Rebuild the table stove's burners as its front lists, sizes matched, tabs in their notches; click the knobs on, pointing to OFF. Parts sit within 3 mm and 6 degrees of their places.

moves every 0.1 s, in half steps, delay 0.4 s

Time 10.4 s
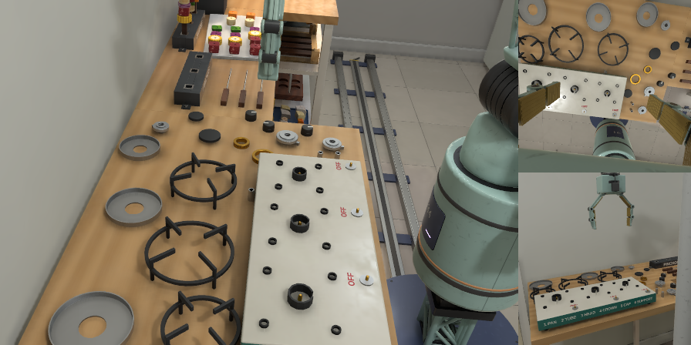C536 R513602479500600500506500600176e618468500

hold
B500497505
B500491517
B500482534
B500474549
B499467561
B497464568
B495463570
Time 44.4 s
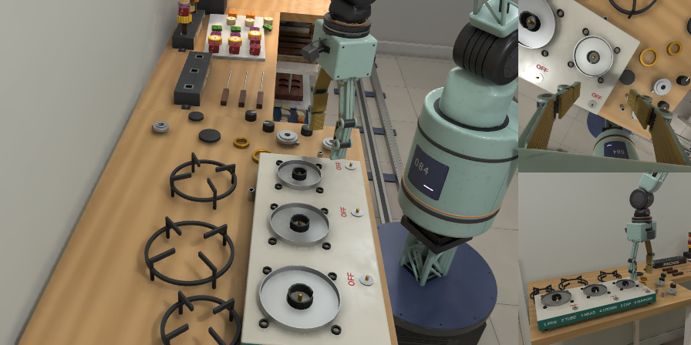C536 R549654500500600500468500595107e608475537

B481478521
B489487513
hold
hold
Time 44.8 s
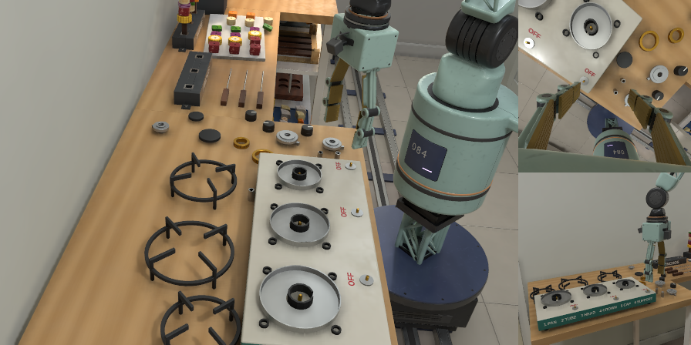C536 R561654511499600500457500590107e614475556

hold
hold
hold
R496500508500500500460
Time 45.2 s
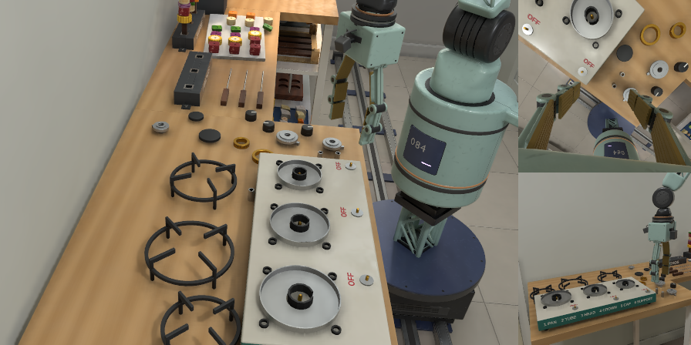C536 R564654514500600499454500589107e616475563

R491502518500500500460
R489506527500500500460
R486514531
R489530525502502500460
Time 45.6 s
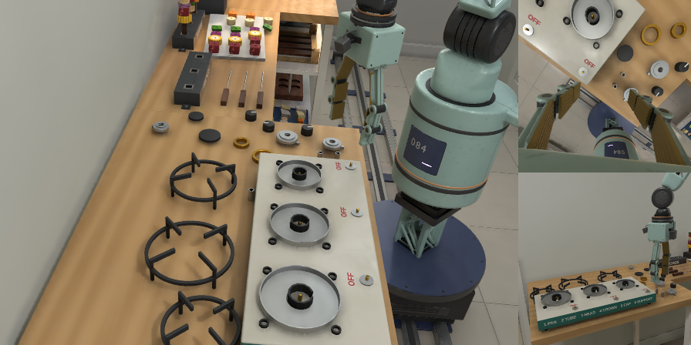C536 R563654513500600500454500589107e616475562

R493546516502502500460
R498552508502500502460
R500548504500500502460
R500540500500500502472
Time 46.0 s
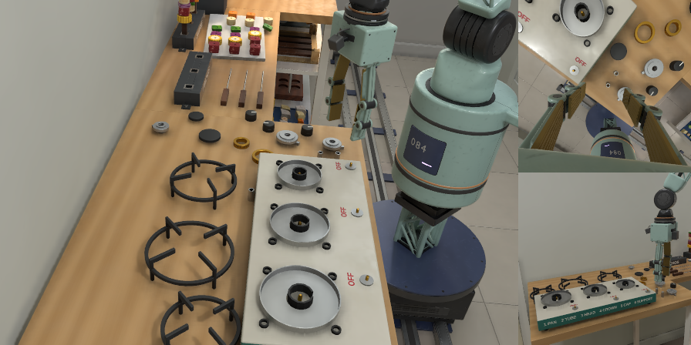C536 R561656519500600499454501589077e614475564

R500532500
R502520500
R500514500
hold
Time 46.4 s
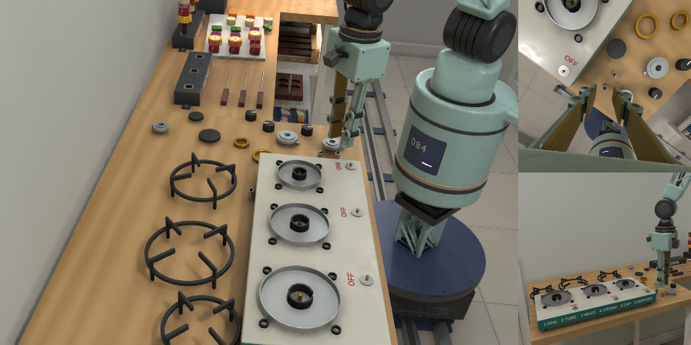C536 R560667521500600499455501589030e606479559

hold
hold
hold
R500514500
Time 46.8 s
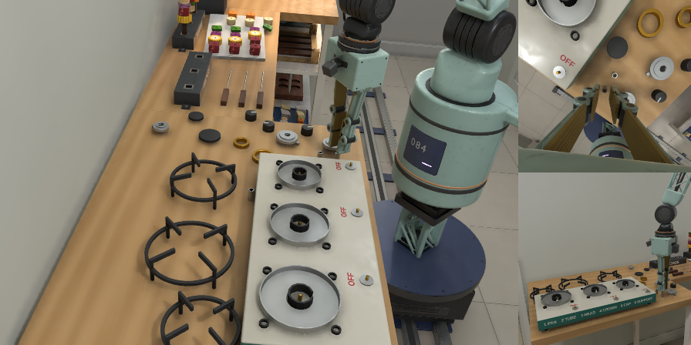C536 R560671521500600500454500589023e602481555

R502526500
R500526500
R500514502
R500506502
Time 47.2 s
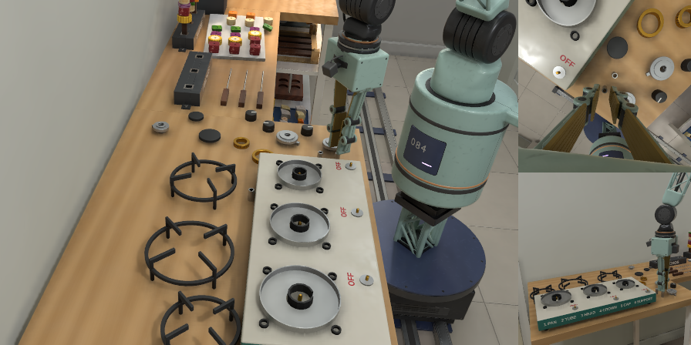C536 R560671521499600500454500589023e602481555

hold
hold
R500500500500500500485
hold
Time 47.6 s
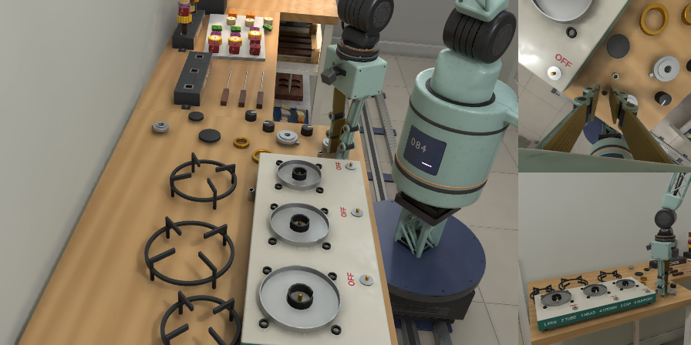C536 R560676521500600500454500589023e599484553

hold
hold
hold
hold
R500500500500500500495
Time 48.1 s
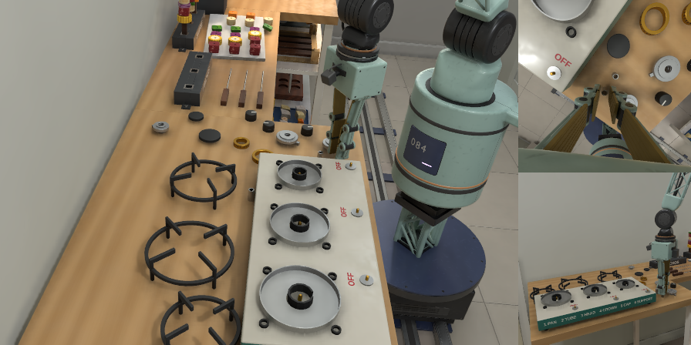C536 R560676521500600500454500589014e599484552

hold
hold
R500484500
R500464498
